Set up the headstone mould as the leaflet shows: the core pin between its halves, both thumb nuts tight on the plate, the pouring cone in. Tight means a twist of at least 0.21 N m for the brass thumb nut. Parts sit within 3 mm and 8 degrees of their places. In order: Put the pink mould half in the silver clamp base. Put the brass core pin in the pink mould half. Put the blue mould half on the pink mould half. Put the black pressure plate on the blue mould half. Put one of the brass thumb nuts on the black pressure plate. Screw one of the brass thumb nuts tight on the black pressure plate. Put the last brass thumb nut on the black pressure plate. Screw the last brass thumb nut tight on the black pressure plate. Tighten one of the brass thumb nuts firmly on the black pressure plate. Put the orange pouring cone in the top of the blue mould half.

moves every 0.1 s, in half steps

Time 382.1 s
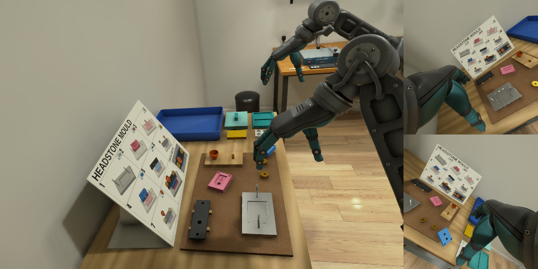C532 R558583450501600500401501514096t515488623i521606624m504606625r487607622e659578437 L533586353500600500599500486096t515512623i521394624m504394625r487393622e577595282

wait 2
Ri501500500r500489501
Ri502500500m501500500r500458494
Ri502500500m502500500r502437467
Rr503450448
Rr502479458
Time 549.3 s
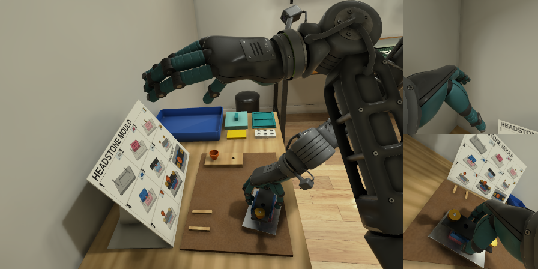C532 R526642373500600500408500539057t515511624i524585626m506582625r490540566e618594424 L487535337422557526560557556096t515512623i521394624m504394625r487393622e555584272

Rt500504500m500501500
R501502498t500504500i500496500
Rt500504500i500495500
Rt501505500i499497500m500497500
Rt502520497i499491499m500490498r500500498
Rt503533491i498484497m500483496r500500497
Rt503536490i499481497m499482496
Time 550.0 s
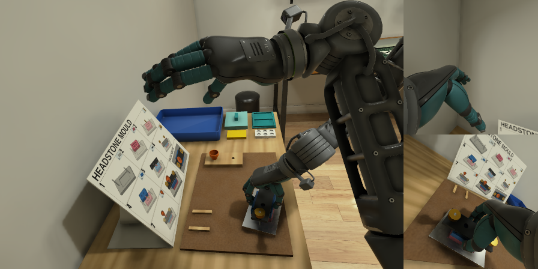C532 R527642373500600500408500539050t515516624i524581625m506582625r490540563e618594424 L487535337422557526560557556096t515512623i521394624m504394625r487393622e555584272

Rt503537489i499479496m499480495r500500497
Rr500500497
hold
Rr500501497
hold
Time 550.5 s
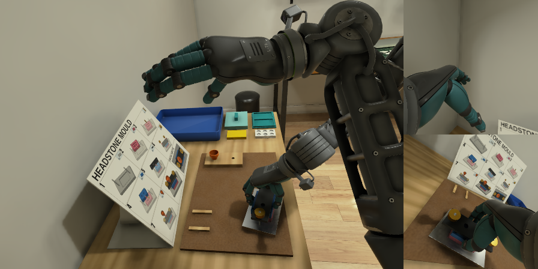C532 R526642373500600500408500539049t515516624i524581625m506581625r490541559e618594424 L487535337422557526560557556096t515512623i521394624m504394625r487393622e555584272

R500498500500498500500
R500492500500496500500r500501498
R496488499500490500500
R488486498500484500500
R481486495499478502500r500501499
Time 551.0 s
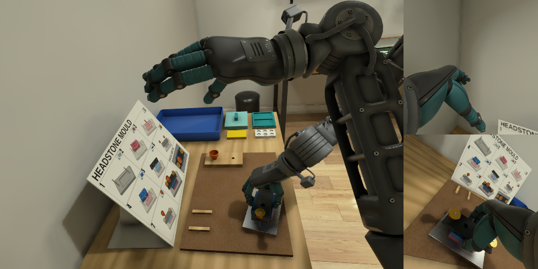C532 R526642373501600500405501532050t516516625i524581625m506581625r490542557e618593426 L487536337422557526561557556096t515512623i521394624m504394625r487393622e555584272

R472486492500476503500
R473488495500478503500
R480494499499482502500
R489498501499486502500
R494500500500492500500
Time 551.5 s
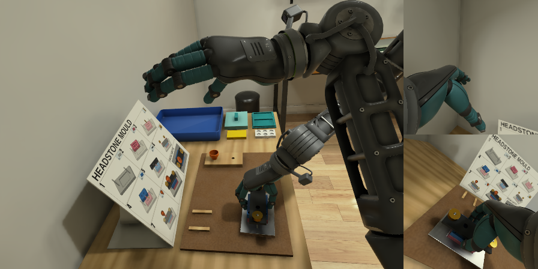C532 R522642372500600500401500516050t517515625i524580625m506580625r490543556e615591429 L487535337422557526560557556096t515512623i521394624m504394625r487393622e555583272

R496500499500496500500t500538488i498481497m500483495
R497500500
hold
R497500500
hold
Rt499520496i500491499m500492498
Rt500501500i500501500m500500501
Rt500498500i500502500m500502500
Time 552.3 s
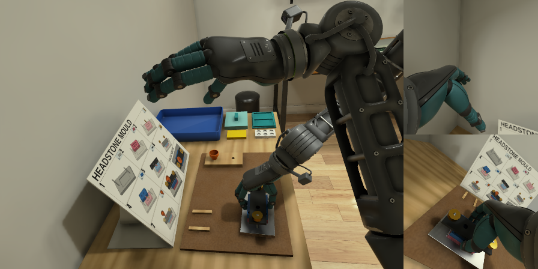C532 R521642372500600500401500514053t517512625i523580625m506579626r490543556e614591429 L487535337422557526560557556096t515512623i521394624m504394625r487393622e555584272

Rt500497500i500505500m500504500
Rt500490499i500510500m500511499r500499502
Rt499488499i500510500m500510500r500498506
Rt499492500i500505500r500497507
Rt499499500m501502500r500498506
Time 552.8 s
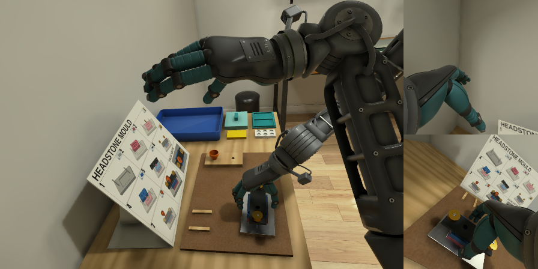C532 R521642372500600500401500514076t516500624i523591625m506591625r490540563e614591429 L487535337422557526560557556096t515512623i521394624m504394625r487393622e555584272

Ri501500500r500499504
Rt499503500
hold
hold
R500492500
R500480500r500500501e494494510
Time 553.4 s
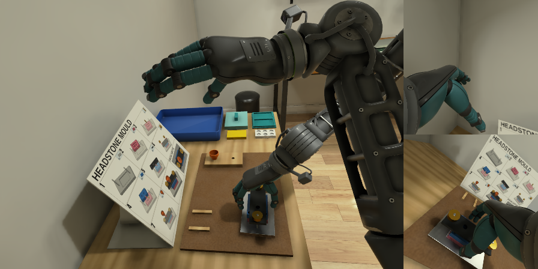C532 R521641372500600500401500514073t515503624i524591625m507591625r490540565e614591429 L487535337422557526560557556096t515512623i521394624m504394625r487393622e555584272

R500464500
R500454500
R501454498
R500460500
R500468500
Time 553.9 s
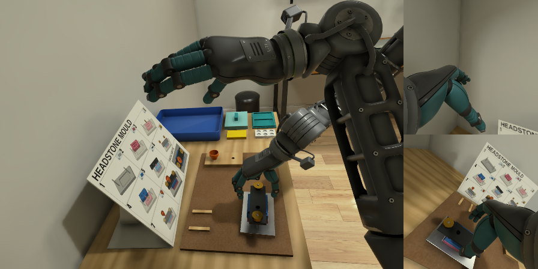C532 R521630372500600500401500514073t515503624i524591625m507591625r490540566e612589432 L487535337422557526560557556096t515512623i521394624m504394625r487393622e555584272

R500474500
R500482500
hold
hold
hold
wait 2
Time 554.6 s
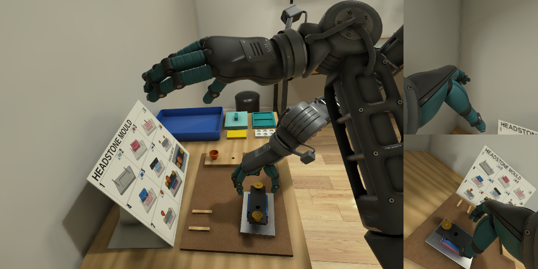C532 R521627372500600500401500514073t515503624i524591625m507591625r490540566e611589432 L487535337422557526560557556096t515512623i521394624m504394625r487393622e555584272

R504502511500488500500t500513500i500489500m500488500
R508504525500472500500
R511508540500452500500t500512500i500489500m500488500
R512510544500436500500t500499500i499500500m500499500
R511512546500432500500t500504500i499497500m500498500r500501499
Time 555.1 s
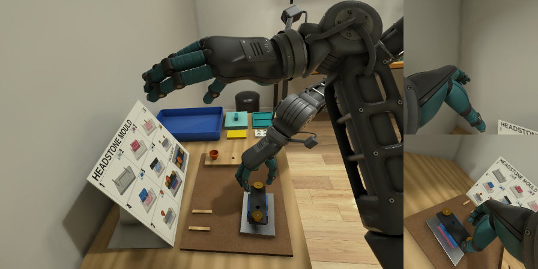C532 R524629380500600501403500475050t515514624i523580626m507579625r490540566e615580445 L487535337422557527560557556096t515512623i521394624m504394625r487393622e555584272

R511516540500438500500t500502500i500495500m500495500r500501500
R507524526497456500500t500504500i500495500m500495500
R504528514497472500500t501500500i500499500m500499500
R502526504t500506499i500498499m500499499r500500499
R500520500500496500500t500503500i500498500m500499500r500499500
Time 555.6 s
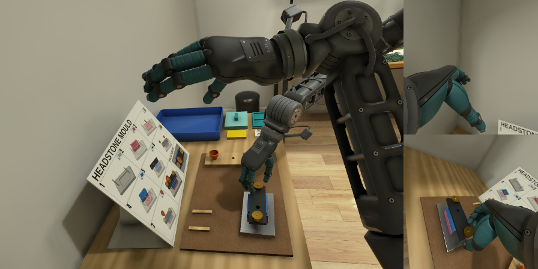C532 R525635385500600500414500448039t515520624i523574625m507574625r490541566e616570453 L487535337422557526560557556096t515512623i521394624m504394625r487393622e555584272

R501512498t500503500i500497500m500498500
Rt500499500i500501500m500501500
Ri501500500m500500501
hold
Ri500499500m500499500
Rt500501500
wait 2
Rt500511500i500488500m500488500
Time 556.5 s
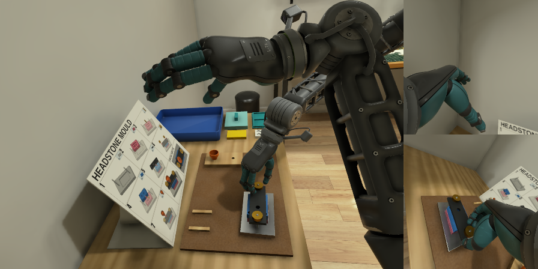C532 R525636385500600500415500448037t515521624i524573625m507573625r490540566e616570453 L487535337422557526560557556096t515512623i521394624m504394625r487393622e555584272

hold
Rt500510500i500488500m500488500
Rt500501500i500499499m500499499
Rt501513496i499494497m499494496r500501498
R502502501t503526490i497487495m499488493r500500497
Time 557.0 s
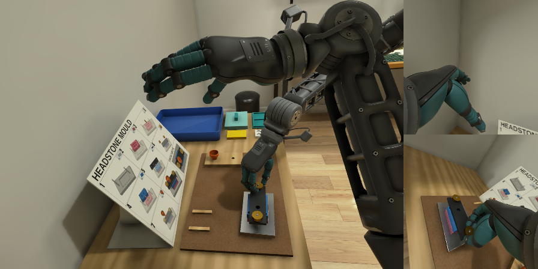C532 R525636385500600500415500448020t515529624i524564625m506564625r490540565e616570453 L487535337422557526560557556096t515512623i521394624m504394625r487393622e555584272

Rt504534485i497482494m499482492r500500497
Rr500500497
R498500499500516500500i497481493m499482492r500500497
R500502497500546500500r500500497
R500504497500568500500t505533485r500501497e522548461
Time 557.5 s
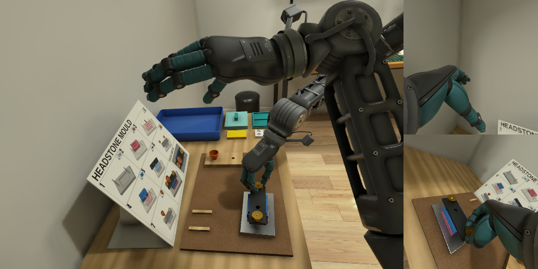C532 R525636385500600500406500467017t510530624i524562625m506563625r490540560e617574451 L487535337422557526560557556096t515512623i521394624m504394625r487393622e555584272

R498504499500576500500
R499504502500566500500t512534485i497485494r500501497
R500504503502544501500
R499502504503526500500t518534485i497487495m499481491r500501498
R499502507501518498500
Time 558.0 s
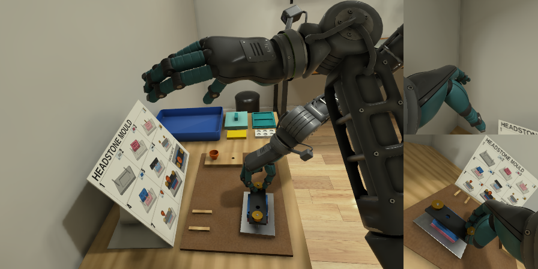C532 R525637384500600499400500509016t512530623i524558624m508565625r490542556e621584440 L487535337422557526560557556096t515512623i521394624m504394625r487393622e555584272

R499502507501516498500
R499502507501516498500i497489496m497479491r500501499
R499502507501512498500
hold
R501502508503504500500
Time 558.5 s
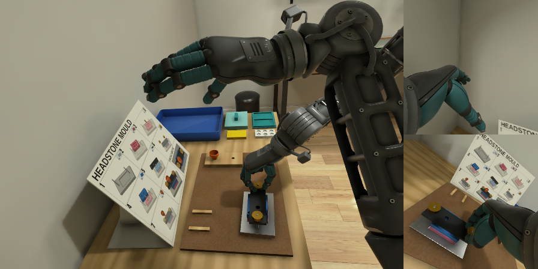C532 R525636384500600499402500518016t513530624i523558624m507565625r490543555e621586437 L487535337422557526560557556096t515512623i521394624m504394625r487393622e555584272

hold
hold
hold
R501504508501508498500t512534485m498478490
R499504510501514498500
R499502510501512498500
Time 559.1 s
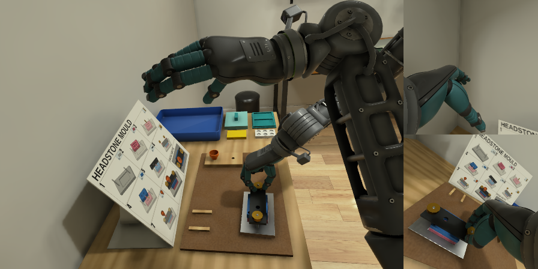C532 R524636384500600500402500522016t513530624i523558624m507566626r490543555e621588436 L487535337422557526560557556096t515512623i521394624m504394625r487393622e555584272

hold
Rt496526487i498487495m499479491
Rt494513494i499486495m499489496
Rm499492497
Rt495506498i498488496m499495499
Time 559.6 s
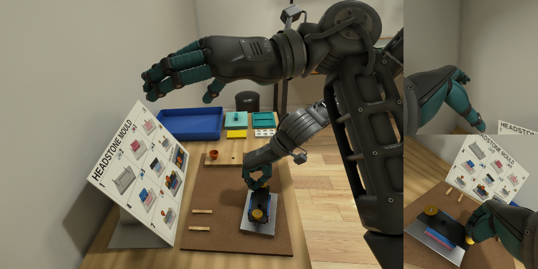C532 R524636385500600500403500525000t523551618i524557625m505551621r490543555e621588435 L487535337422557526560557556096t515512623i521394624m504394625r487393622e555584272

R507502498t493485507i499501501m501505503r500497510
R507498498t493486506m501506503
R507492498i501500500m501507504
R507488501t492488505m500504502r500500503
R506482502t491487504
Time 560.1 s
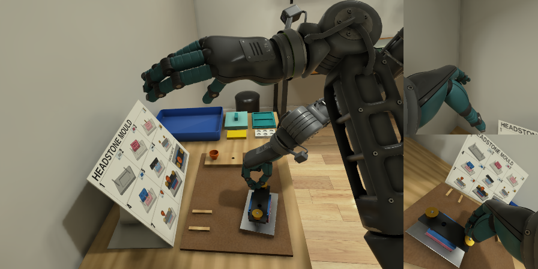C532 R524635385500600500403500525000t521546621i524559626m506558626r490540565e621588436 L487535337422557526560557556096t515512623i521394624m504394625r487393622e555584272

R506480502t491486504
R504474501m500500499
R500478500t500497500
Rt502502500
Rt503503499
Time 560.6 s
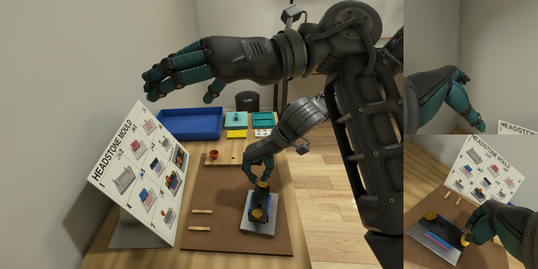C532 R525629385500600500403500525010t513533625i524558626m506558625r490540566e620587436 L487535337422557526560557556096t515512623i521394624m504394625r487393622e555584272

hold
hold
Rt500489500i500512500m500511500
Rt500484500i500516500m500516500
hold
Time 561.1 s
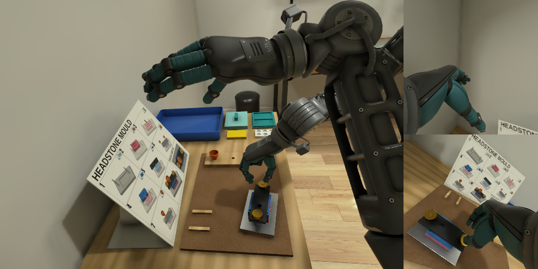C532 R525630385500600500403500525032t515524624i524571626m506570625r490540566e620587436 L487535337422557526560557556096t515512623i521394624m504394625r487393622e555584272

Rt500493500
hold
hold
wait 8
R498498490500480500500t500501500i500499500m500499500
R495498478500456500500
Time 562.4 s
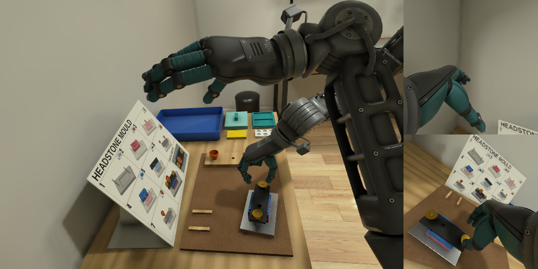C532 R525630384500600500402500519039t515519625i524574626m506574625r490540566e620586437 L487535337422557526560557556096t515512623i521394624m504394625r487393622e555584272

R492500472500434500500e481460544
R492500469500416500500
R492498469500404500500
R492498469498402499500
R492498472498402499500
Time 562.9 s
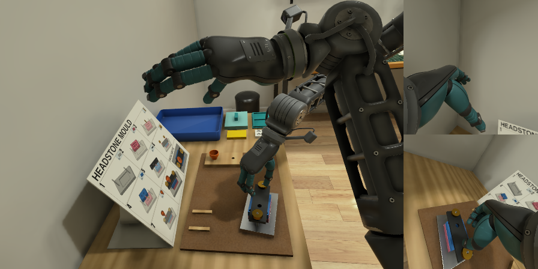C532 R523630376500600501416501446038t515520625i524573626m506573625r490540566e611574448 L487535337422557526560557556096t515512623i521394624m504394625r487393622e555584272

R492498475497404500500
R492498475497404500500
R492498472498404499500
R493498471498402499500
R493500471498400499500
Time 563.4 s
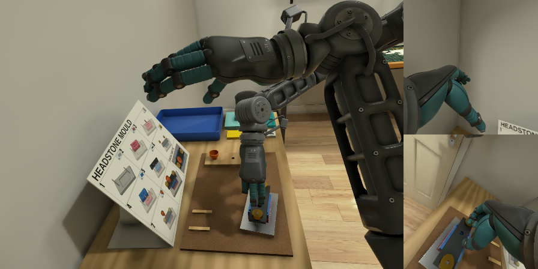C532 R521630370500600501480501402038t515520625i524573626m506573625r490540566e593570445 L487535337422557526560557556096t515512623i521394624m504394625r487393622e555583272

R493500471498400499500
R492500469500400500500
R492504469501406498500
R493512471501414498500
R496518481502432501500
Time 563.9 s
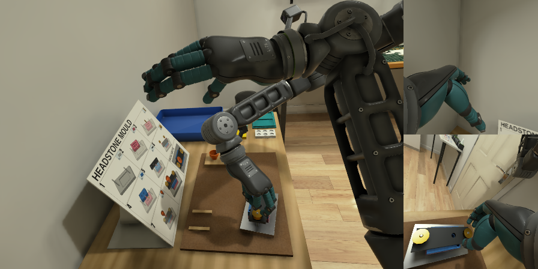C532 R519631362500600499569499428038t515520625i524573626m506573625r490540566e571569426 L487535337422557526560557556096t515512623i521394624m504394625r487393622e555583272

R498522490502454501500
R500524497503476500500
R500522500
R500514500
R500506500
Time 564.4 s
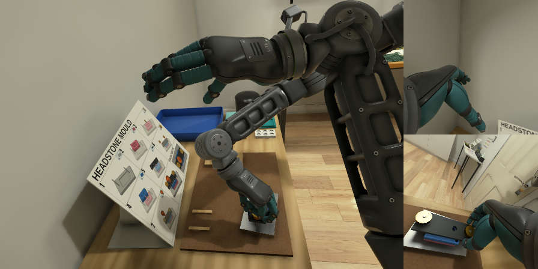C532 R519636360500600500583500445038t515520625i524573626m506573625r490540566e567569419 L487535337422557526560557556096t515512623i521394624m504394625r487393622e555583272

hold
hold
hold
Rt500505500i500494500m500496500
hold
Rt500505500i500494500m500496500
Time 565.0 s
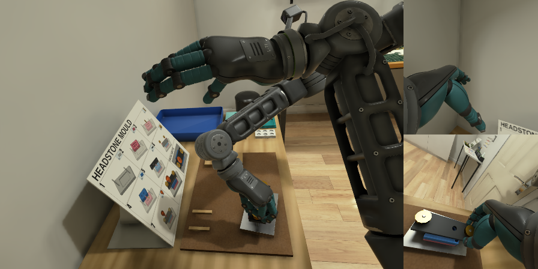C532 R519636360500600501583500445029t515524625i524568626m506570625r490540566e567569419 L487535337422557526560557556096t515512623i521394624m504394625r487393622e555584272

Rt500505500i500494500m500496500
Rt500504500i500494500m500496500
Rt500505500i500498500m500496501
Rt500502500m500495500
Rt500503499i499495499m500499499
Rt500507498i499492498m500497498r500500498
Rt501510497i499492498m500496498r500500497 L500500500
